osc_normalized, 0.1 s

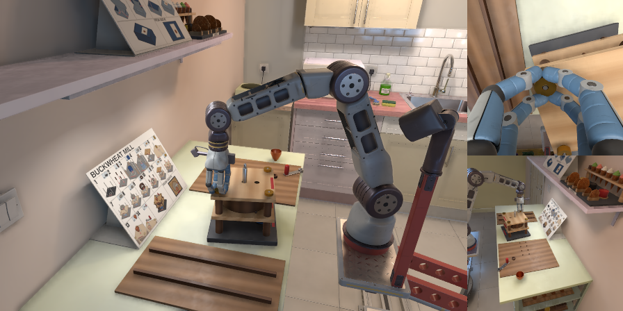R 819 172 194, 0 -1 -100, -3 -100 1, 0, tips 19 -10 145, 18 4 144, -18 11 146, -18 -3 143. Base. Camera 552 1035 746, 22 -88 -43, -97 -25 1

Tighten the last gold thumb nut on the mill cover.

[0.000, 0.000, 0.000, 0.000, 0.000, 0.000, 0.62, 0.000, 0.000, 0.000, 0.000, 0.007, 0.001, 0.000, 0.000, 0.000, 0.000, 0.000, 0.000, 0.000, 0.000, 0.000]
